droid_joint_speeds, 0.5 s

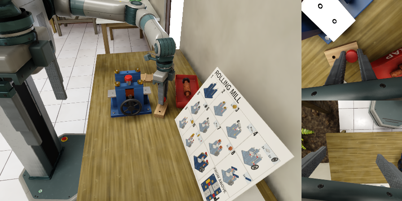R joints 12 110 6 125 -63 93 -146, 368 -477 1139, 0 0 -100, 0 100 0, 128. L joints 83 6 -95 77 84 -83 47, 636 -53 851, 0 0 -100, 42 91 0, 28. Torso joints 696. Base. Camera 593 -789 1424, -1 79 -62, 100 2 0

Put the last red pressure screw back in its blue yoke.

[0.00, 0.00, 0.00, 0.00, 0.00, 0.00, 0.00, 0.00, 0.04, 0.00, 0.03, 0.02, 0.03, -0.04, 0.01, 0.86, 0.000, 0.000, 0.000, 0.000]
